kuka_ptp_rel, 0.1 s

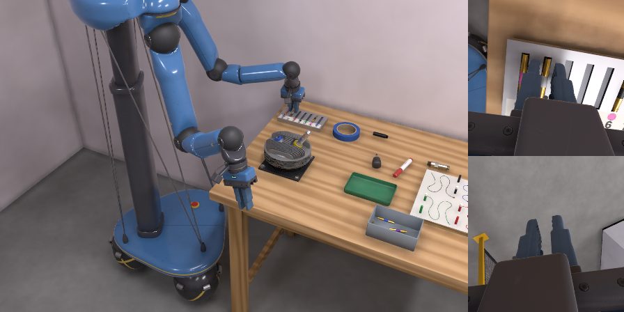R joints 54 13 114 0 -107 -112, 353 -596 962, 20 -27 -94, 82 -49 31, 16. L joints -13 18 84 -15 -98 73, 562 164 838, 11 23 -97, 89 -46 0, 16. Torso joints 691. Base. Camera 364 -1757 2039, -3 79 -61, 100 2 -2

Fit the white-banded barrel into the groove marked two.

R: PTP_REL {A1 -0.01, A2 0.02, A3 -0.06, A4 -0.01, A5 0.03, A6 0.01}
L: PTP_REL {A1 -0.28, A2 1.35, A3 -0.90, A4 -0.05, A5 -0.52, A6 0.15}
